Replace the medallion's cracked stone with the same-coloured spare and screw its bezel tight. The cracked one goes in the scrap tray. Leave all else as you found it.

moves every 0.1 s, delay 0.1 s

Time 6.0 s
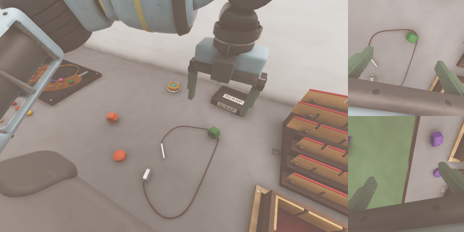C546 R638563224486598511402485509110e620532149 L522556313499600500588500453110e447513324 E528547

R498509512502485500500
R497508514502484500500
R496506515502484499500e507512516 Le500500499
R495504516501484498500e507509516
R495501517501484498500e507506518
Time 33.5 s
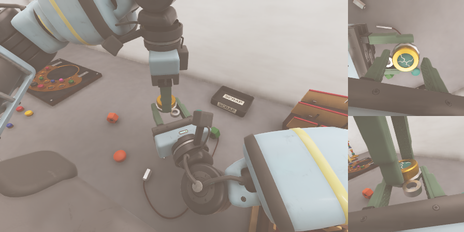C546 R491562320463500593593500537050e577521261 L493558318500600500496500600056e421526327 E528547

hold
hold
L500500500500499500472
hold
L500500499
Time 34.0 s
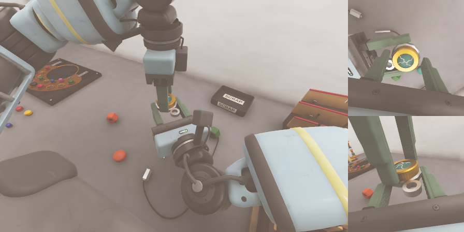C546 R491561320463500593593500537050e577521261 L493557317500600500508500600048e421526327 E528547

hold
hold
L500501500500493500500
L500501500500482500500
L500500500500468500500
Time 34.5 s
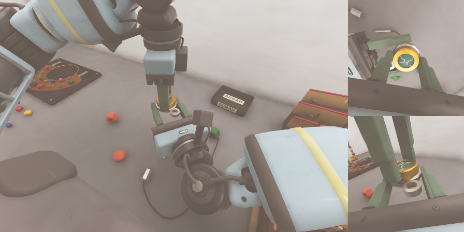C546 R491561320463500593593500537050e577521261 L493557317500600499500501600045e420526327 E528547

L500500500500456500500e496485496
L500500500500449500500e495480495
L500500500500446500500
L500500500500445500500e499489497
L500502500499445500500
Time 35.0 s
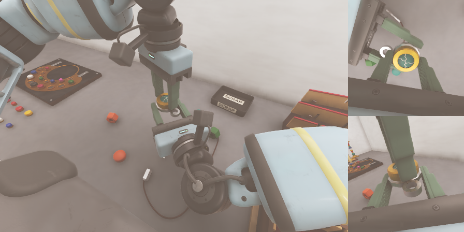C546 R491562320463500593593500537050e578522261 L493558317500600500424500564045e418520325 E528547

L500500500500445500500
L500500500500445500500e500490497
L500500500499444500500
L500500500499444500500
L500500500499445500500
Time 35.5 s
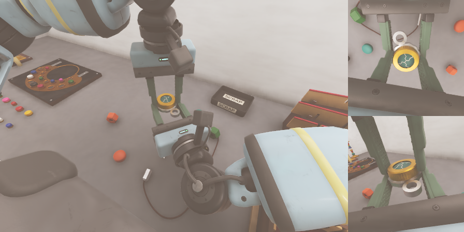C546 R491562320463501593593501537050e577521261 L493558317501600500406501467045e417516324 E528547

L500500500499446500500
L500500500499446500500
L500500500499446500500e499492497
L500500500499445500500
L500500500499444500500e498490496
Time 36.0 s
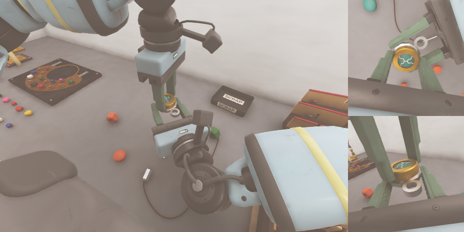C546 R491561320463501593593500537050e577521261 L493557317500600500478500402045e417512322 E528547

L500500500499444500500
L500500499499445500500
L500500500499445499500e498489495
L500500500499445499500
L500500500499444499500
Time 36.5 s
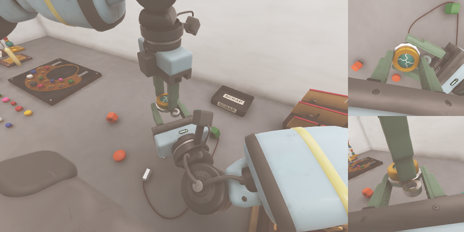C546 R491561320463501593593500537050e577521260 L493557317500600500573500432045e416506320 E528547

L500500500500444499500e499490495
L500500500500445499500
L500500499500446499500e499497498
L500501500499447499500e500505502
L500501500499448499500
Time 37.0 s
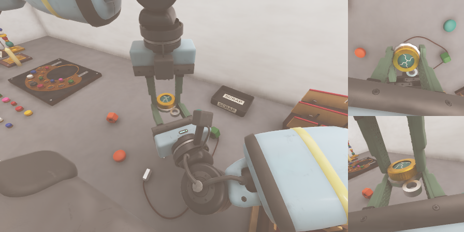C546 R491561320463500593593500537050e577521261 L493557317500600500596500527045e416504319 E528547

L500500500500448500500e500504502
L500500500500448500500e501512506
L500501500500453499500
L500501500500463500500
L500500500500476500500e500484492
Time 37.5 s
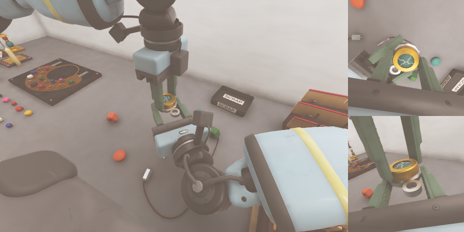C546 R491561320463500593593500537050e577521261 L493557317500600499544501590045e416507320 E528547

L500500500501489500500
hold
hold
L500501500500500500500
L500500500500500500512
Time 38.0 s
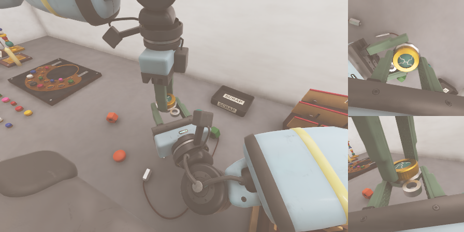C546 R491561320463500593593500537050e577521261 L493557317500600500523500597045e416502318 E528547

L500500500
hold
hold
L500500500500505500500
L500500500500515500500e501512506
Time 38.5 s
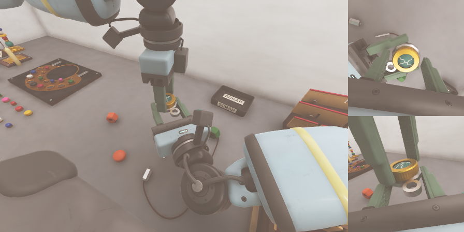C546 R491561320463500593593500537050e577521261 L493557317500600500524500597057e416502318 E528547

L500500500500527500500
L500501500501540500500
L500500500501549500500
L500500500500553500500e501507503
L500500500500555501500
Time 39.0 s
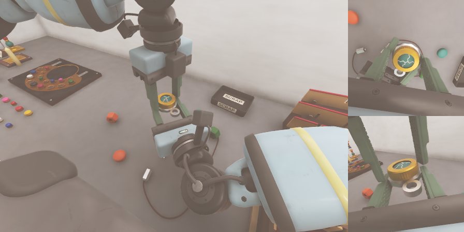C546 R491561320463500593593500537050e577521261 L493557317500600500585500553057e416509321 E528547

L500500500500555501500
L500500500500555500500
L500500500500555500500e501508503
L500500500501555500500
L500500500501554500500e501503501
